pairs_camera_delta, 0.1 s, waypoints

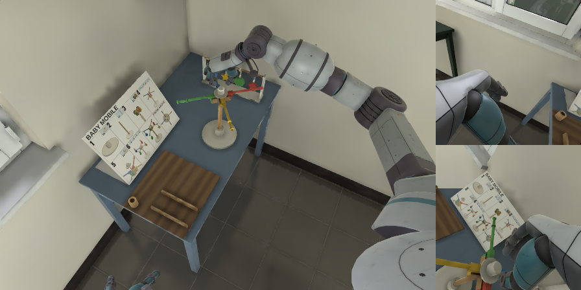R 13 -252 1222, -1 36 93, -99 -13 4, 32, tips 21 31 153, 34 84 154, 9 84 154. L -261 412 955, 4 -19 98, 98 -20 -8, 119, tips 21 14 152, 30 -130 154, 6 -130 154. Base. Camera 1251, 2 -55 -84

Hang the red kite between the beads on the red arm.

R: position x=+0 y=-19 z=-31 rotation rx=+0.0 ry=-0.3 rz=+0.1 grip=+1 thumb thumb_x=+0 thumb_y=-1 thumb_z=+0 index index_x=+0 index_y=+1 index_z=+0 middle middle_x=+0 middle_y=+0 middle_z=+0 | L: position x=+1 y=+0 z=+0 rotation rx=+0.0 ry=+0.1 rz=+0.0 thumb thumb_x=+0 thumb_y=+0 thumb_z=+0 | base forward=+0 left=+0 turn_left=+0.0
